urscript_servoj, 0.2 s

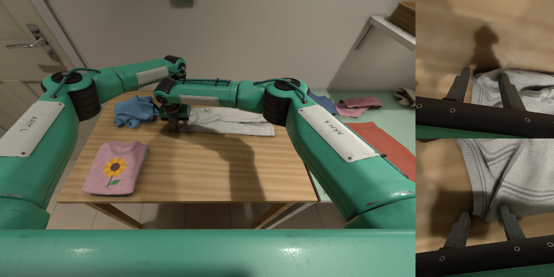R joints 81 -5 -99 64 78 -81 74, 627 124 19, 9 -8 -99, -5 -100 7, 48. L joints 84 14 -102 50 -79 77 33, 747 116 20, -9 -8 -99, -2 -100 8, 46. Torso joints 569. Base. Head 0 53. Camera 131 1 591, 60 0 -80, 0 -100 0
servoj([1.4119, -0.0867, -1.7292, 1.1197, 1.3675, -1.4131, 1.2975]) # right
rq_move(144) # right
servoj([1.4611, 0.2467, -1.7828, 0.8801, -1.3855, 1.3397, 0.5808]) # left
rq_move(149) # left
set_torso([0.569])
set_base([0.000, 0.000, 0.0000])
set_head([-0.0013, 0.9213])

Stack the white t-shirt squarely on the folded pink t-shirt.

servoj([1.4076, -0.0869, -1.7307, 1.1174, 1.3643, -1.4096, 1.2967]) # right
servoj([1.4558, 0.2454, -1.7841, 0.8784, -1.3875, 1.3348, 0.5805]) # left
set_base([0.000, 0.000, 0.0002])
set_head([-0.0033, 0.9215])
